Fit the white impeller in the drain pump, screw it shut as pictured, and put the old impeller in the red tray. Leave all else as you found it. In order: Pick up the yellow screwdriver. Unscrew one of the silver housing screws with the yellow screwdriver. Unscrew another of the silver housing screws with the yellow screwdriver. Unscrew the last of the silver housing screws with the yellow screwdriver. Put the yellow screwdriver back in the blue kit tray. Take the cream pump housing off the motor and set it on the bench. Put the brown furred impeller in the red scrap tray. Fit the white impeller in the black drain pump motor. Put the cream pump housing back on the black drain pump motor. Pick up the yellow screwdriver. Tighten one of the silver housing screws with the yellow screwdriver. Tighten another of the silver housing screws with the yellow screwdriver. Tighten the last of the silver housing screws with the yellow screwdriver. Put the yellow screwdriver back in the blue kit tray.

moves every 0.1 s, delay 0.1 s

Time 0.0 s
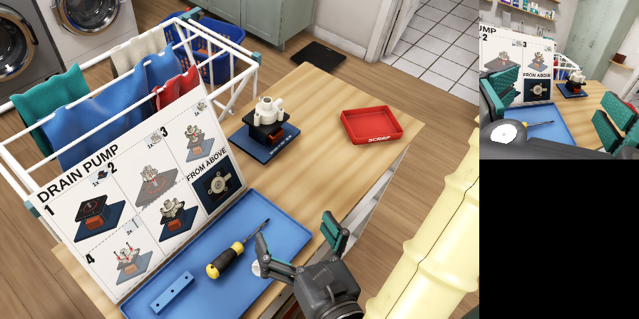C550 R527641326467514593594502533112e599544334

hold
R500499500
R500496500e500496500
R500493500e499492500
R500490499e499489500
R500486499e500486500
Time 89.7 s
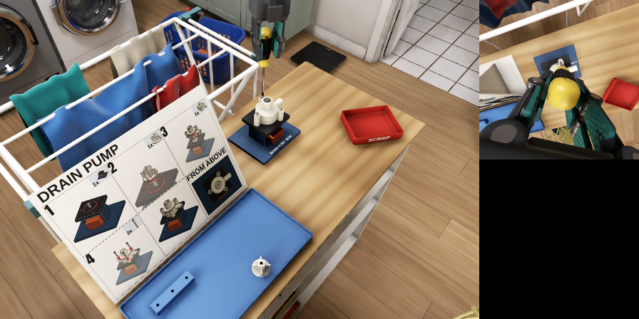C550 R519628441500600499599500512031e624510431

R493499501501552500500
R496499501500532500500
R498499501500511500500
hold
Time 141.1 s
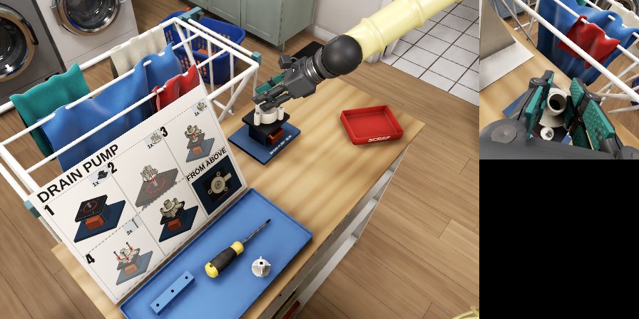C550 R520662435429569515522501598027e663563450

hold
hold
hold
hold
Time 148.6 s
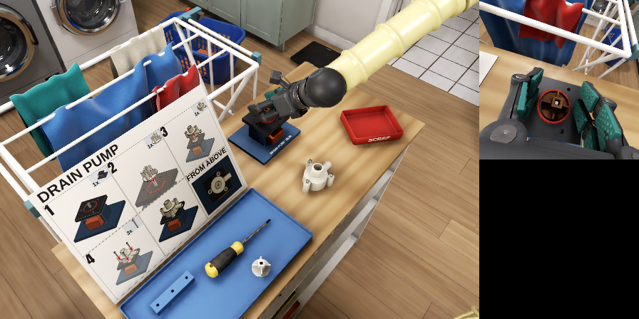C550 R521672436447570548568500574058e650577449

R499500499500500500460
R499501500500500500460
R499500500
R499498500
R499494500
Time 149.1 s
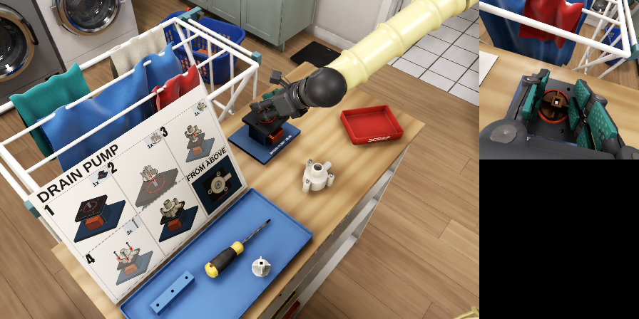C550 R521672436448570548568500574040e650577449

R499488500
R499483500
R499480499
R499480499
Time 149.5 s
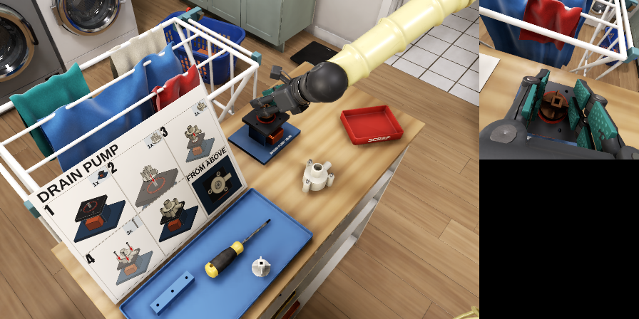C550 R521667436448571548568500574040e651574450

R500487500
hold
hold
hold
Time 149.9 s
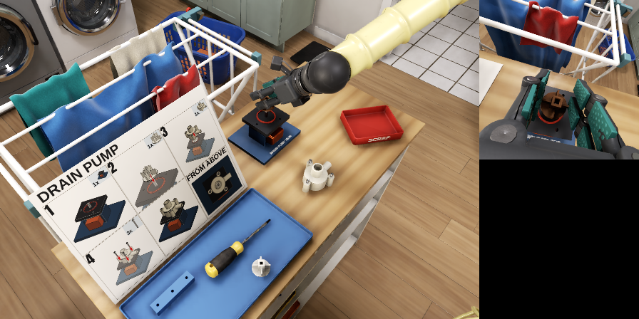C550 R521662436448570548568500574040e652571450

R515500501
R533501502501501500500
R546502504
R550504505500502500500
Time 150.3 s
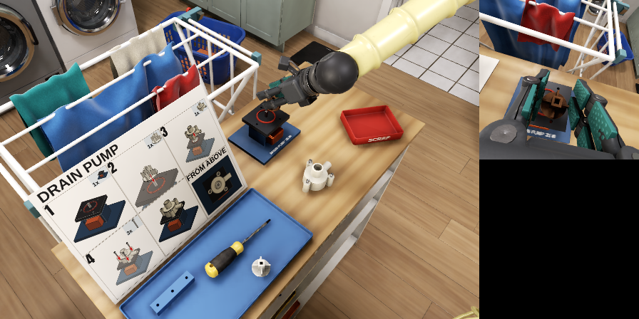C550 R528662437448570549568499573040e659571450

R551507505500502500500
R551509505500502500500e551506495
R551509505500502500500e552506493
R552510505500502500500
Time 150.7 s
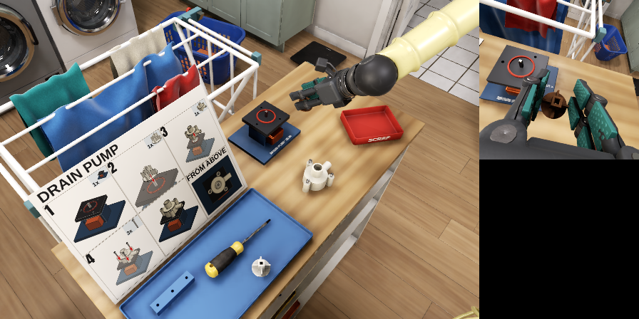C550 R550665439449570550570500571040e681572449

R551511505
R550513505500502500500
R549514504
R550516504501502499500
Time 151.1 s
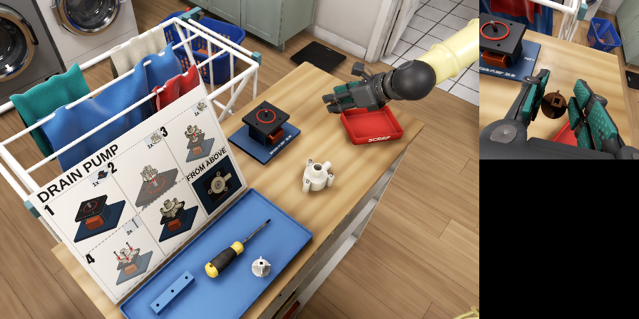C550 R573670441450570552572500570040e703574444

R546515504
R541514504500502500500
R533513504
R526511503
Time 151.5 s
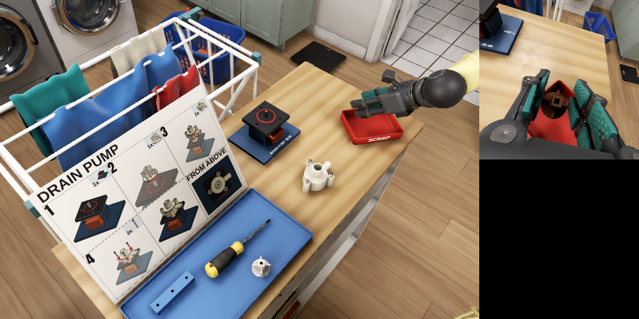C550 R593676443452569553574499568040e721574437

R514506501
R504501500
R500500500500501499500
hold
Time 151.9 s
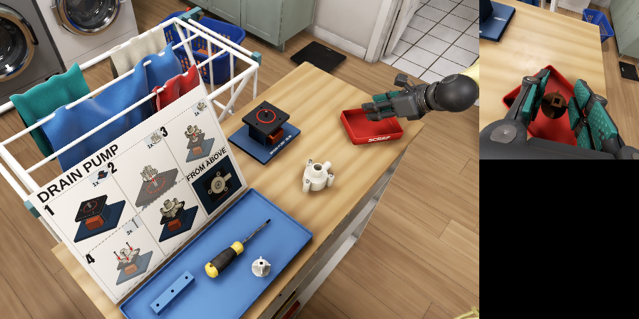C550 R600679444452569553574500567040e727574434

hold
R501508501
R501517502500499501500
R500522502
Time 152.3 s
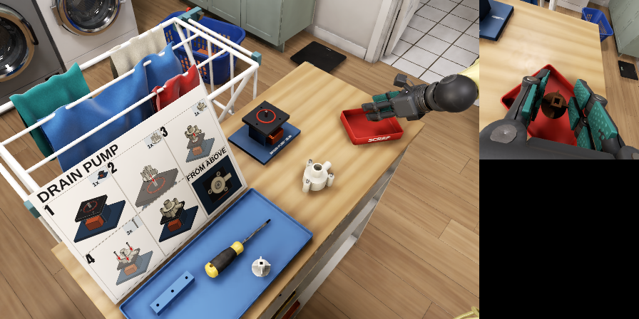C550 R601681445453570554574499567040e726574435

R500522500
R500516499
R500510499
R500505500
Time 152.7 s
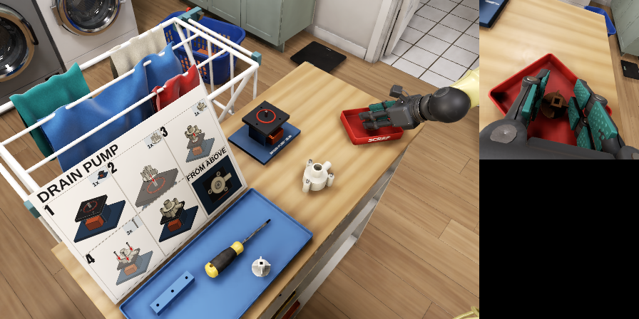C550 R601690445451569553574500568040e721576437

R500503500501500500518
hold
R500500499
hold
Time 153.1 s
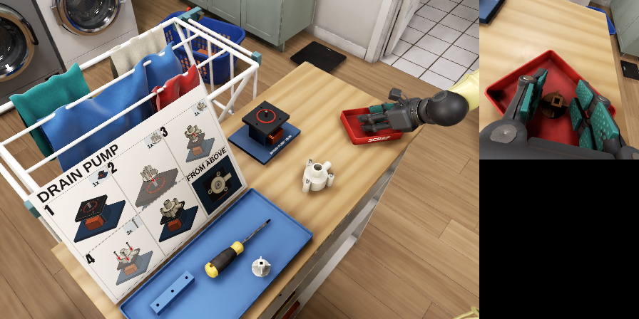C550 R601692445451569554574499567056e720577438

hold
hold
R502487497
R503473494
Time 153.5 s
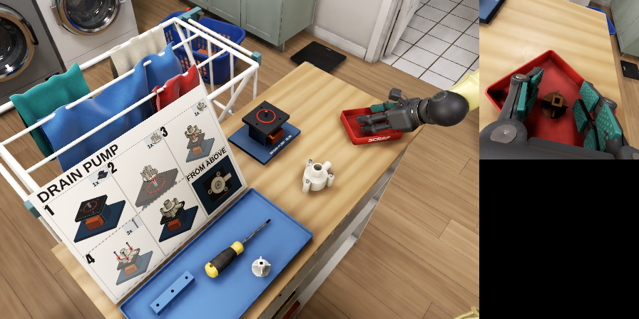C550 R601691445452569554574499567058e720577437

R500465487500497500500
R494467479500494500500
R484479469500493500500
R474491462500492500500
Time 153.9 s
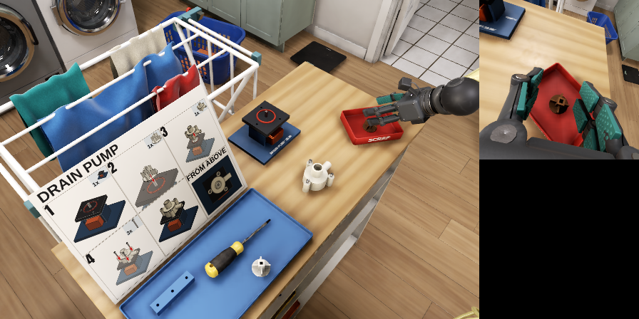C550 R600677438449569551570499572058e728574433

R469499459500491500500e468508515
R469502457500491500500
R471502456500491500500
R470501456500491500500
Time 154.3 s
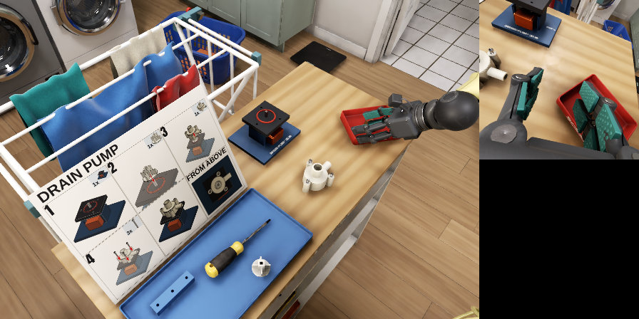C550 R587677420442569544560499580058e716576439

R470502458499492500500
R469502458499491500500
R470501458500491500500e454512510
R470501457500491500500e453514508
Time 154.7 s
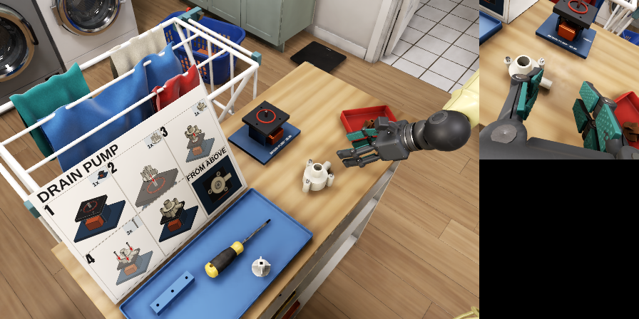C550 R574678401437569535549499587058e696580446

R470502457500491500500e451514506
R470502457500491500500
R470501457500492500500
R470502458499492500500
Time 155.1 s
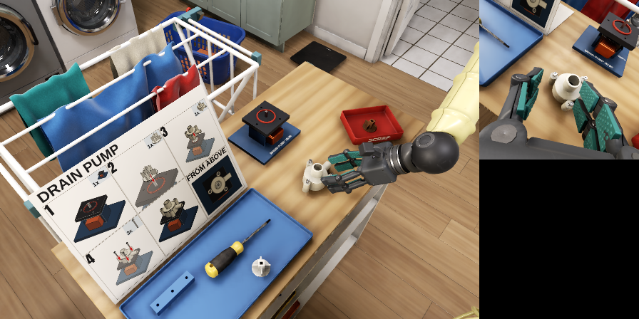C550 R561679382433569527537499593058e674586449

R470502458499491500500
R471501457500491500500
R471501457500491500500
R470502458500491500500
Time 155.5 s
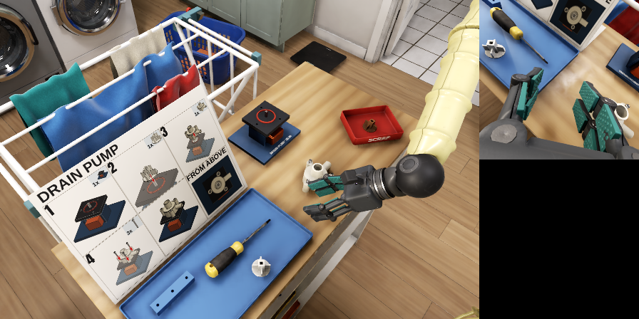C550 R548679363430569518524500597058e650591447

R470502458500491500500e453512487
R471501458500492500500e455512486
R472501459499492500500e455508484
R473501460499492500500
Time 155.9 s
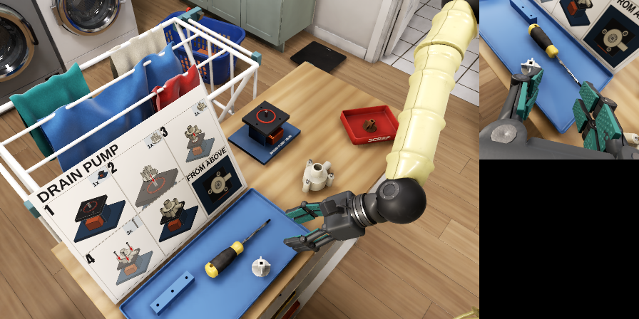C550 R534680345429570509512499599058e628596442

R476501466500493501500
R481501472500494500500
R490500484500496500500
R497499495
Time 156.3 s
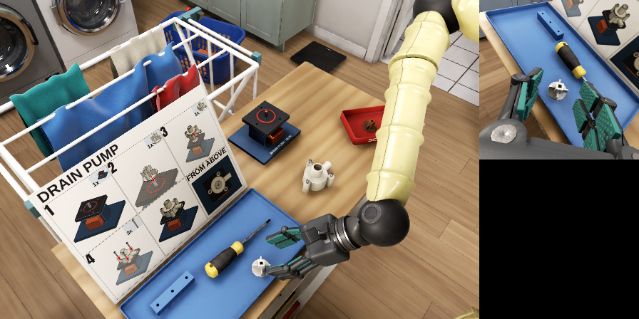C550 R525681331428569502502499600058e611598435

hold
R500500500
hold
hold
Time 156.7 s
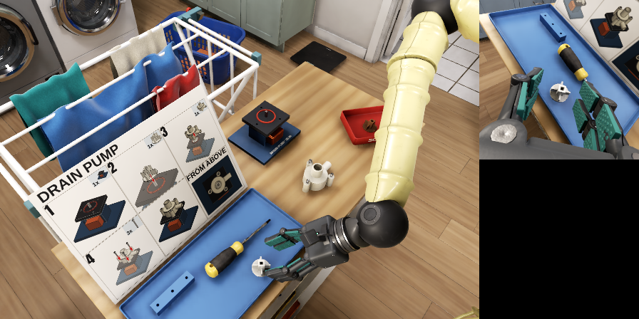C550 R524681331428569501501500600058e609598434

R496507505500498500500
R491514510499497499500
R487517508
R485516503500499500500
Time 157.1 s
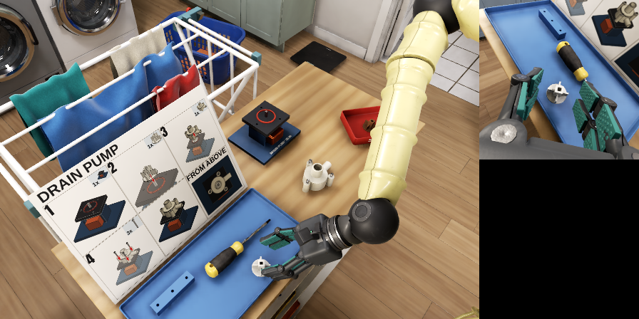C550 R522685333428570499499501600058e610598435

R486513499
R489511499
R491509500
R493507500
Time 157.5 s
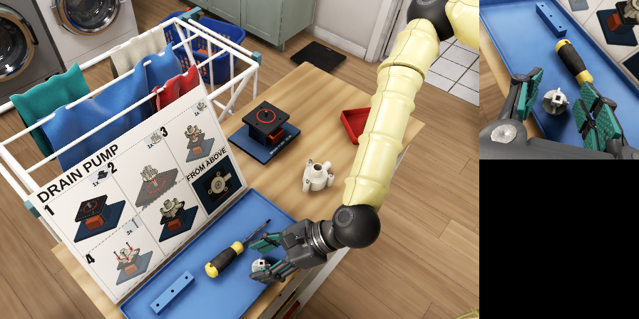C550 R516691333428570499498500600058e608601432

R495503500
R498501500
hold
R501500500500500500460
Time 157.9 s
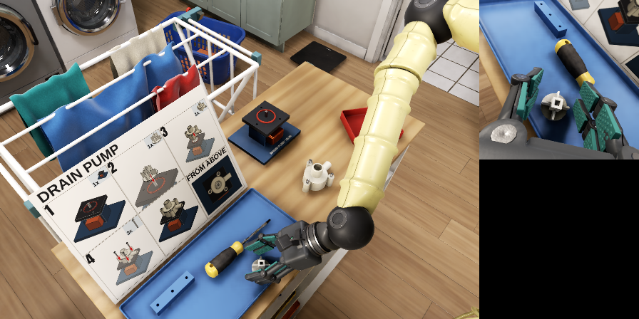C550 R514692333428570499498500600058e606602431

R500500500500500500460
R500500499500500500460
R500499499500500500460
R500499500500500500490
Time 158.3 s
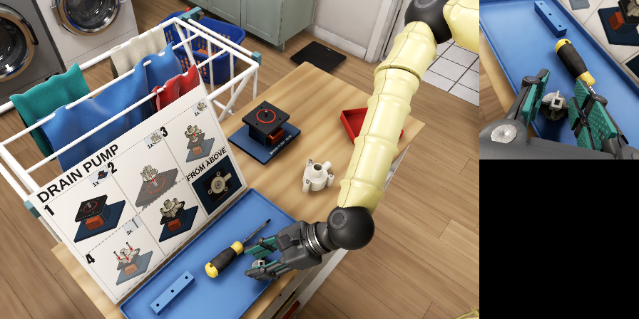C550 R514692333428570498498500600039e606602431

R500497500500500500490
R500494500500500500490
R500489500
R500484500
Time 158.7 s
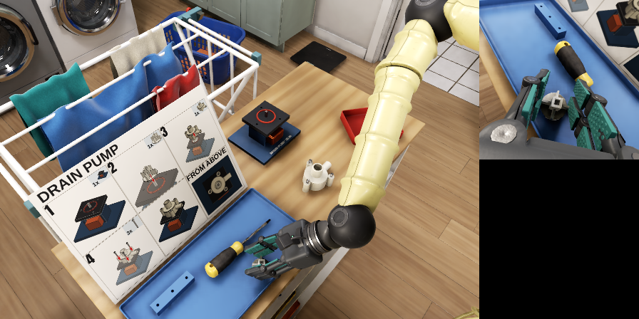C550 R514690333428570498498500600039e607601432

R500481499
R500481499
R499487500
hold
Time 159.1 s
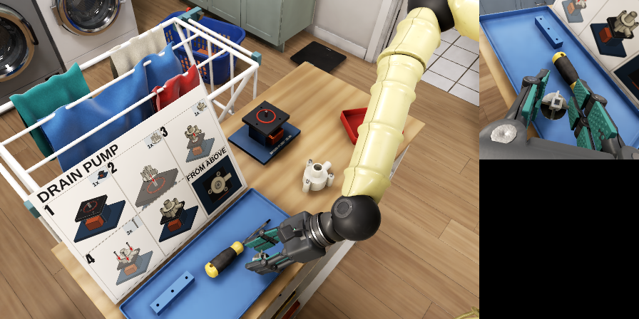C550 R514682333428570498498500600039e606596433

R500500499
hold
hold
hold
R501496516500504500500
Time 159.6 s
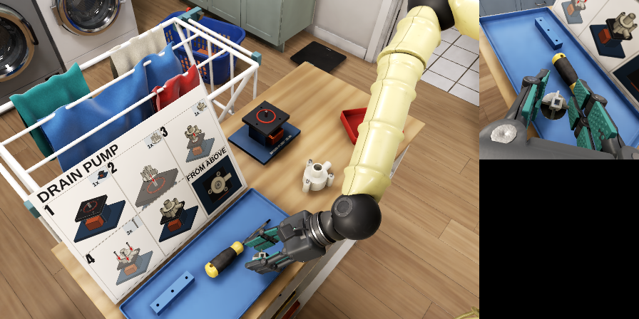C550 R514682333428570498498500600039e606595433

R502492533500507500500
R503489544500509500500
R503487549500510500500
R503487552500511500500
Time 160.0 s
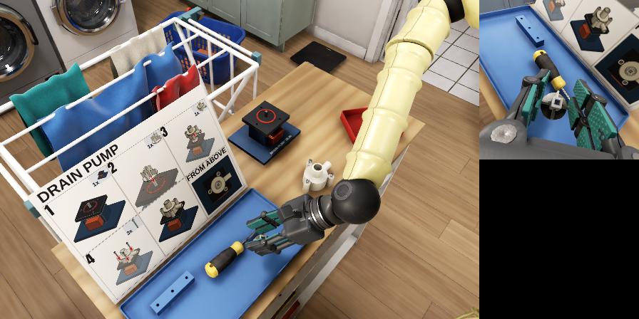C550 R515679346428570505507500600039e614592438

R503488552501511500500
R503488552501512500500
R503488551500512500500
R503487551500511500500
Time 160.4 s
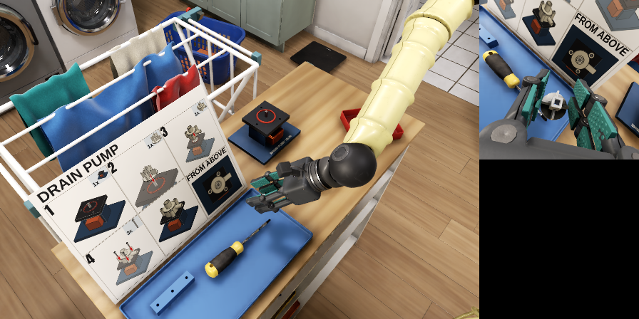C550 R517674369430570517524500597039e627585444

R503487551501511500500
R503487552501511500500
R502487552500511500500
R503487551500511499500
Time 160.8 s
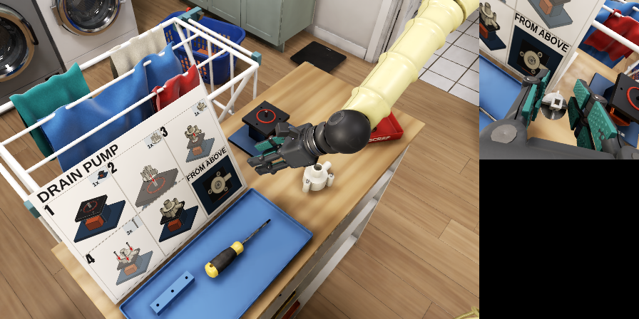C550 R518668392434569529540500592039e639579447

R503487552501511500500
R503487551501511500500e519493503
R503487550500511500500
R504489547500511500500
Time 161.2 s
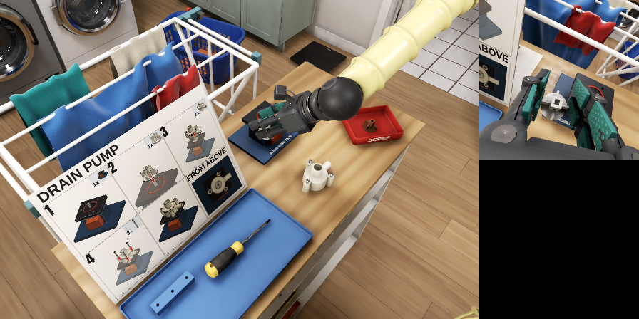C550 R519663415440570539554500584039e648574449

R503491542501510500500
R502498532501507500500
R501504521500505500500
R500507510500503500500
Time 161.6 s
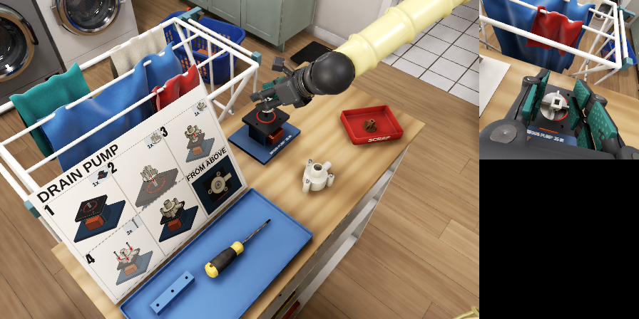C550 R521660433446570547566500575039e653571450

R500508502
R500507499
R500505499
hold
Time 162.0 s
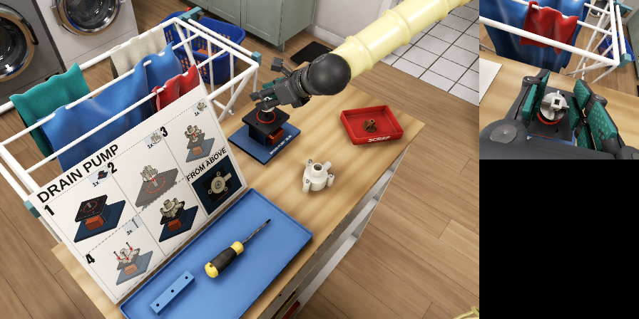C550 R521663436447570549568500574039e653573450

hold
hold
R500504499
R500508499
R500508499
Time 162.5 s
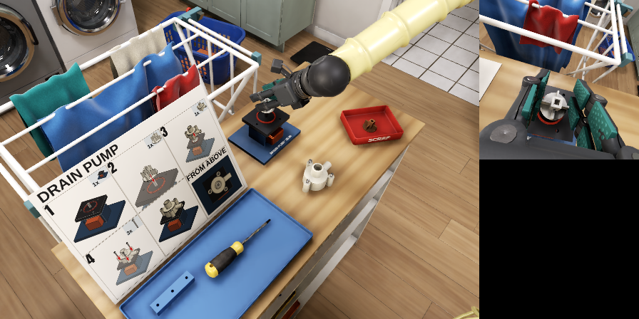C550 R521664436447570549568500574039e652573450

R500507499
R500508499
R500509499
R500510499
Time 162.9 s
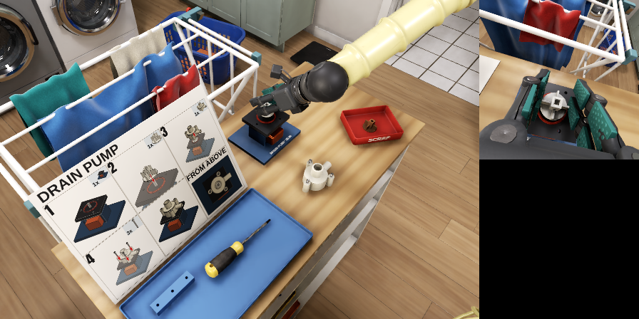C550 R521668436447570549568500574039e651575450

R500509499
R500507499
R500505499500500500518
hold
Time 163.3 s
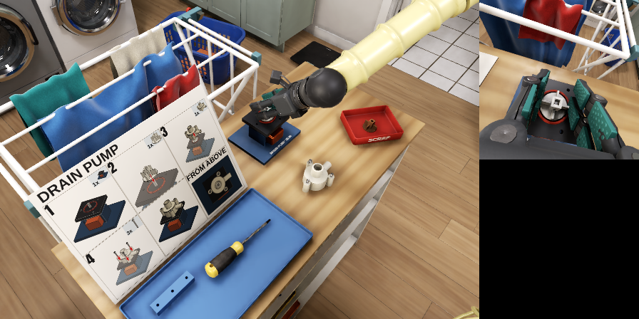C550 R521672436447570549568500574039e650577449

hold
hold
hold
hold
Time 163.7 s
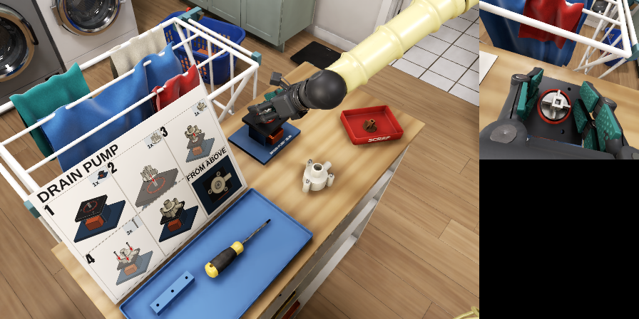C550 R521673436447570549568500574058e650577449

R505488495
R510478489500499500500
R518476483500495500500
R524481476500491500503e530493502
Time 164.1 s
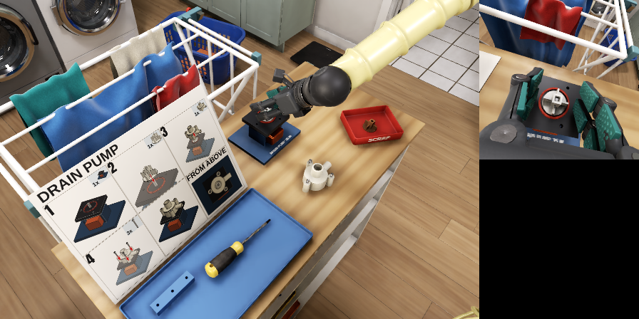C550 R523668434447569548567500574057e653575450

R529493471500489500503e534501501
R532505467500488500497e533505500
R533511466500487501500e532504499
R533512466500487501500e532506498
